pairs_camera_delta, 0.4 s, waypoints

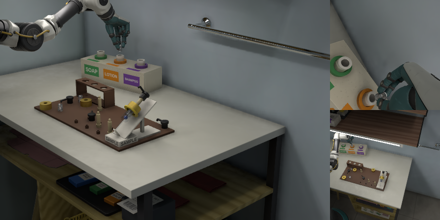R -178 -251 2130, 20 94 28, 41 -34 85, 8, tips 14 34 124, 23 56 126, 6 58 125, -10 43 56, -22 42 51. Base. Camera 1469, 0 -94 -35

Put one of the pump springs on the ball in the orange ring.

position x=+1 y=+21 z=+6 rotation rx=+1.3 ry=-0.3 rz=+0.9 grip=-8 thumb thumb_x=+1 thumb_y=+12 thumb_z=-4 index index_x=-1 index_y=-6 index_z=-2 middle middle_x=+0 middle_y=-5 middle_z=-2 ring ring_x=+0 ring_y=-1 ring_z=+0 little little_x=+0 little_y=+0 little_z=+0 | base forward=+0 left=+0 turn_left=+0.0
